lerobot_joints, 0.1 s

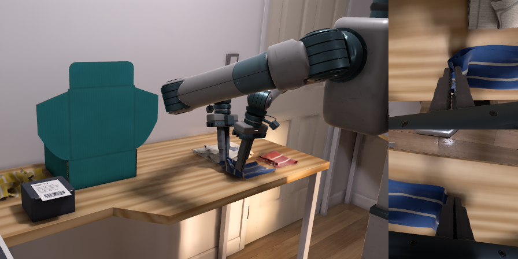R joints 73 6 -104 115 -122 82 -63, 422 94 55, 14 10 -98, 4 99 11, 2. L joints 67 21 -85 95 -97 100 73, 507 89 60, -29 13 -95, -3 -99 -13, 8. Torso joints 804. Base. Camera -411 1080 547, 71 -64 -27, -66 -75 6
{"right_j1.pos": 73.5, "right_j2.pos": 6.0, "right_j3.pos": -103.6, "right_j4.pos": 115.2, "right_j5.pos": -121.6, "right_j6.pos": 81.6, "right_j7.pos": -63.4, "right_grip.pos": 2, "left_j1.pos": 67.1, "left_j2.pos": 21.5, "left_j3.pos": -85.4, "left_j4.pos": 94.6, "left_j5.pos": -97.5, "left_j6.pos": 100.0, "left_j7.pos": 73.2, "left_grip.pos": 7, "t1.pos": 804.0, "forward.pos": 0.0, "left.pos": 0.0, "turn_left.pos": 0.0}

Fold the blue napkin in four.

{"right_j1.pos": 74.0, "right_j2.pos": 11.8, "right_j3.pos": -102.8, "right_j4.pos": 122.3, "right_j5.pos": -124.3, "right_j6.pos": 80.1, "right_j7.pos": -61.9, "right_grip.pos": 1, "left_j1.pos": 70.6, "left_j2.pos": 16.9, "left_j3.pos": -88.7, "left_j4.pos": 93.5, "left_j5.pos": -95.5, "left_j6.pos": 100.9, "left_j7.pos": 78.0, "left_grip.pos": 4, "t1.pos": 803.5, "forward.pos": -0.2, "left.pos": 0.2, "turn_left.pos": 0.0}
